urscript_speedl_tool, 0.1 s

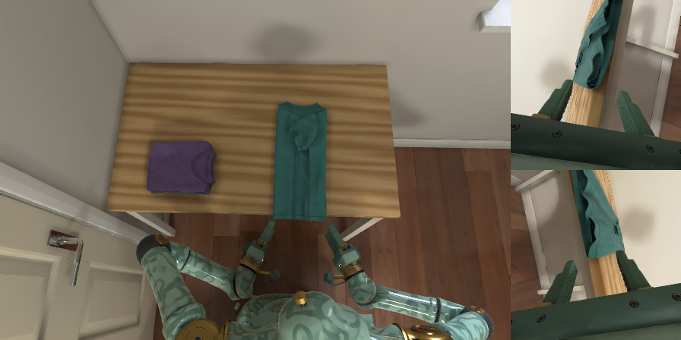R 210 1202 180, -40 22 89, 1 -97 24, 57. L 19 1209 196, 47 15 87, -2 99 -16, 64. Base. Camera 2015, -3 95 31, 100 3 0

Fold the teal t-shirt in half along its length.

speedl(in_tool([0.006, -0.017, 0.012, -0.07, -0.04, -0.07]), a=5) # right
rq_move(111) # right
speedl(in_tool([0.010, -0.001, 0.015, -0.01, -0.04, 0.00]), a=5) # left
rq_move(107) # left
set_base([0.000, 0.000, 0.00])
